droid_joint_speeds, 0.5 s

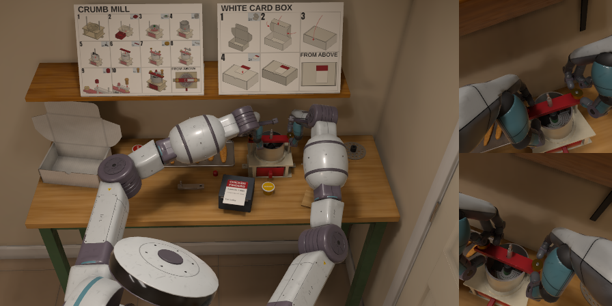R joints 117 14 -41 46 62 -75 4, 1056 -89 993, -6 26 -97, 94 34 4, 20, tips 24 30 133, 25 87 135, 9 55 93. L joints 129 21 -81 72 54 -78 82, 1003 19 994, 15 -22 -96, -90 -43 -4, 20, tips 24 -30 133, 25 -86 135, 9 -55 93. Torso joints 283. Base. Camera -400 -335 2303, 69 23 -69, 32 -95 1

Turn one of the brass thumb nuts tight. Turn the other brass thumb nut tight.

[0.00, 0.00, 0.00, 0.00, 0.00, 0.00, 0.00, 0.83, 0.000, 0.000, 0.000, 0.000, 0.000, 0.000, 0.000, 0.000, 0.000, 0.00, 0.07, 0.00, -0.03, 0.03, 0.06, -0.08, 0.83, 0.000, 0.000, 0.000, -0.001, -0.006, 0.000, 0.000, 0.000, 0.000, 0.000, -0.001, -0.001, -0.002]
